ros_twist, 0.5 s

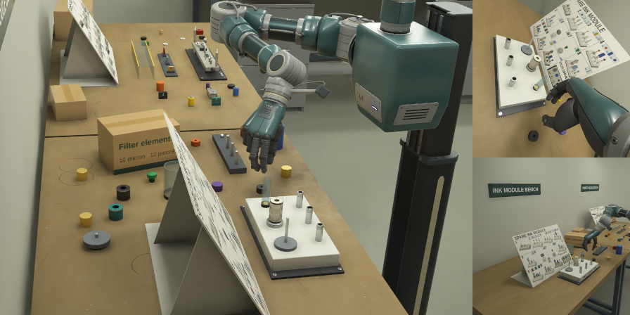R 372 53 106, 2 1 -100, 72 69 2, 32, tips 14 23 124, 24 70 125, 7 70 125, -10 39 63, -21 38 56. Base. Camera 891 1408 803, -28 -86 -43, -96 29 5

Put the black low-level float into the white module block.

twist: {linear: {x: -0.028, y: -0.101, z: -0.094}, angular: {x: 0.00, y: 0.00, z: 0.64}}
gripper: {position: 0.032}
thumb: {thumb_x: 0.000, thumb_y: 0.000, thumb_z: 0.000}
index: {index_x: 0.000, index_y: 0.000, index_z: 0.000}
middle: {middle_x: 0.000, middle_y: 0.000, middle_z: 0.000}
ring: {ring_x: 0.000, ring_y: 0.003, ring_z: 0.004}
little: {little_x: -0.002, little_y: 0.003, little_z: 0.003}
cmd_vel: {linear: {x: 0.000, y: 0.000}, angular: {z: 0.000}}
